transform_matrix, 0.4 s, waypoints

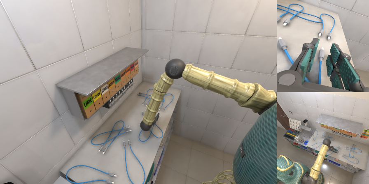R 710 -339 58, -4 -93 -37, -100 4 0, 29. Base. Camera 462 489 919, 37 -73 -57, -90 -44 -2
matrix: -0.010 -0.999 -0.035 0.710 -0.375 0.036 -0.926 -0.339 0.927 0.004 -0.375 0.058; gripper: 0.029
base: 0.000 0.000 0.000

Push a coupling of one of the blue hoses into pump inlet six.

matrix: -0.007 -1.000 -0.027 0.705 -0.375 0.028 -0.927 -0.359 0.927 0.004 -0.375 0.035
